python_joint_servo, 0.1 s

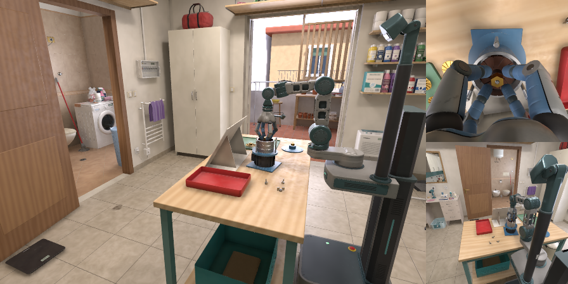R joints -4 -1 -6 112 0 73 -28, 520 34 188, 0 0 -100, 85 53 0, 32, tips 0 -26 157, 26 0 158, 0 26 157, -26 0 157. Torso joints 580. Base. Camera 291 1435 585, 36 -88 -29, -93 -38 -1
arm.servo_j([-0.068, -0.010, -0.102, 1.960, 0.000, 1.279, -0.482])
arm.gripper.move(0.032)
arm.move_thumb(0.000, -0.026, 0.157)
arm.move_index(0.026, 0.000, 0.158)
arm.move_middle(0.000, 0.026, 0.157)
arm.move_ring(-0.026, 0.000, 0.157)
torso.move(0.580)
base.move(0.000, 0.000, 0.000)

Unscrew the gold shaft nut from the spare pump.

arm.servo_j([-0.145, 0.107, -0.098, 1.957, 0.008, 1.279, -0.023])
arm.move_ring(-0.027, 0.000, 0.157)
